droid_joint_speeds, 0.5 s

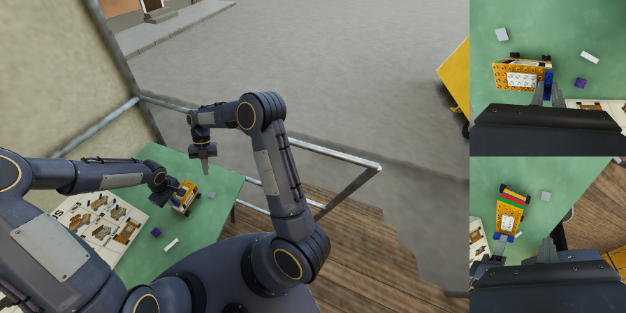R joints -19 54 -4 75 0 83 33, 449 -43 210, -50 11 -86, -21 -98 0, 0. L joints -2 40 13 115 -46 40 -83, 404 125 134, 0 0 -100, -71 71 0, 15. Torso joints 538. Base. Camera 45 -25 805, 58 -21 -79, -34 -94 0

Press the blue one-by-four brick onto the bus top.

[0.18, 0.41, 0.08, -0.22, 0.64, -0.28, 0.56, 1.00, 0.00, 0.01, -0.01, 0.00, -0.01, -0.01, 0.01, 1.00, 0.000, 0.000, 0.000, 0.000]
